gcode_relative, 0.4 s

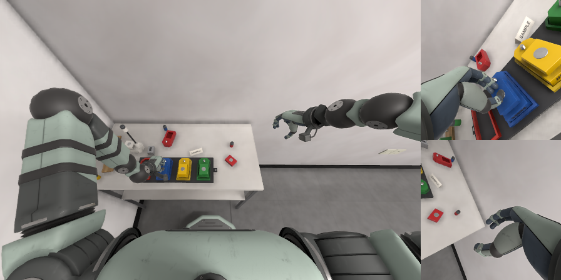R 449 -271 1133, 0 1 -100, 91 42 0, 43, tips 13 11 104, 20 67 106, 6 67 105, -8 34 55. L 409 251 878, 0 1 -100, -100 0 0, 14, tips 13 -27 103, 20 -54 105, 5 -54 105, -8 -34 55. Base. Head 0 56. Camera 125 -1 1555, 56 0 -83, 0 -100 0

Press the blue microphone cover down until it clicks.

T1 G91 G1 X0.0 Y0.0 Z0.0 A0.0 B0.0 C0.0 S43.7
T2 G91 G1 X-1.0 Y-1.3 Z-7.3 A-0.5 B-0.4 C-0.5 S19.7
